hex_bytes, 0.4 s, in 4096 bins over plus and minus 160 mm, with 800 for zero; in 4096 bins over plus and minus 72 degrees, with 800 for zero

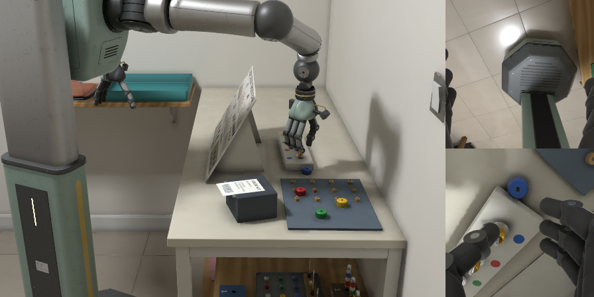R 242 625 1601, 0 100 0, -75 0 -67, 39, tips 0 -29 145, 23 27 147, 0 27 147, -23 27 147. L -408 609 2005, 0 100 0, 90 0 -44, 126, tips 0 76 145, 23 -74 147, 0 -74 147, -23 -74 147. Base. Camera 721, 0 37 93, 100 1 0

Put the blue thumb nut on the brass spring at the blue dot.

8C48A38177FF7FFBD0B12800800800800800800800800800800800800800800800800800800000800800800800800800800800800800800800800800800
